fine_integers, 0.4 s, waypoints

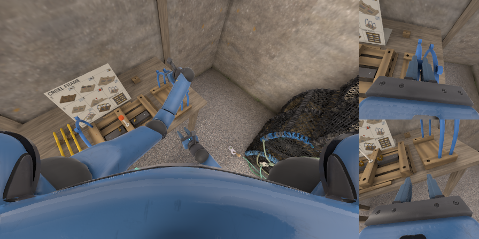R 394 -16 114, 79 45 -42, 50 -87 0, 40. L 722 79 282, 63 52 -58, 63 -77 0, 14. Base. Head 0 63. Camera 94 0 874, 45 0 -89, 0 -100 0
39354,-1560,11363,-23531,-6299,-15049,4002,72228,7916,28187,-23930,-8544,-12419,1389,0,0,0,17,10995

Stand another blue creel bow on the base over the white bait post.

39358,-1593,11388,-23576,-6216,-15052,4002,70384,13270,32284,-24863,-9374,-12963,0,17,-58,-4,-4,10996
